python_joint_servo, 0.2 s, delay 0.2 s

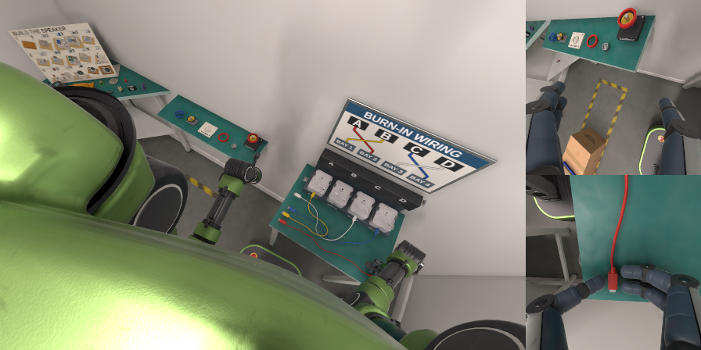R joints 31 -2 71 -21 -107 -32, 288 -387 6, -5 3 -100, 100 2 -5, 19, tips 0 -19 130, 12 17 130, -12 17 130. L joints 4 -22 117 11 -71 81, 417 290 181, 37 51 -77, 19 -86 -48, 126, tips 0 75 145, 12 -74 147, -12 -74 147. Torso joints 814. Base. Camera 87 27 998, 38 20 -90, 46 -89 0
right.servo_j([0.535, -0.029, 1.245, -0.360, -1.871, -0.551])
right.gripper.move(0.019)
right.move_thumb(0.000, -0.019, 0.130)
right.move_index(0.012, 0.017, 0.130)
right.move_middle(-0.012, 0.017, 0.130)
left.servo_j([0.066, -0.385, 2.046, 0.196, -1.248, 1.415])
left.gripper.move(0.126)
left.move_thumb(0.000, 0.075, 0.145)
left.move_index(0.012, -0.074, 0.147)
left.move_middle(-0.012, -0.074, 0.147)
torso.move(0.814)
base.move(0.000, 0.000, 0.000)

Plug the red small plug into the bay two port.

right.servo_j([0.537, -0.015, 1.202, -0.358, -1.849, -0.547])
right.move_thumb(0.000, -0.019, 0.129)
right.move_middle(-0.012, 0.018, 0.131)
left.servo_j([0.065, -0.385, 2.046, 0.195, -1.248, 1.417])
